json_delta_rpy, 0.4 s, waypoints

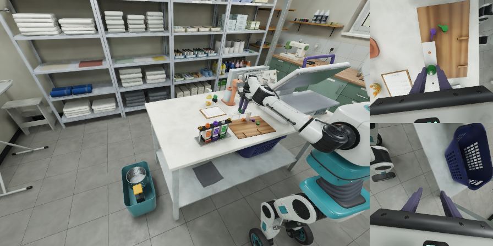R 258 -360 728, 36 7 -93, 86 -41 31, 60. L 617 226 970, 2 0 -100, -100 -8 -2, 31. Base. Camera -244 915 1610, 76 -21 -61, -25 -97 3

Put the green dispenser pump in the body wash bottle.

{"left": {"position": {"x": 0.1, "y": -0.1, "z": 2.9}, "grip": 0.16}, "base": {"forward": 0.1, "left": 0.0, "turn_left": 0.0}}
